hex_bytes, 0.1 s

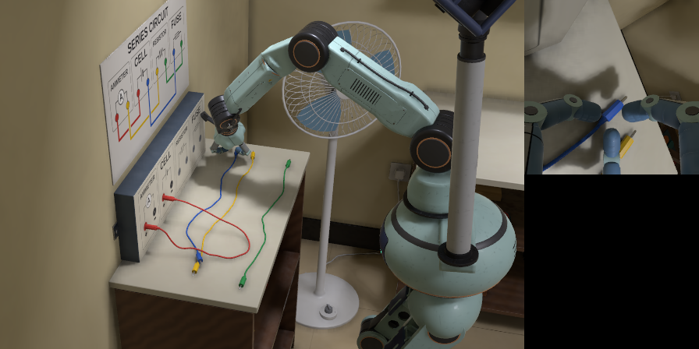R -65 1093 1867, 7 79 61, 91 -31 29, 24, tips 0 -20 132, 17 10 133, -17 10 133. Base. Camera 1122, 1 54 84, 100 -2 0

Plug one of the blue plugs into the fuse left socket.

7BD804848800800800D40800800800800800800800800800800800800
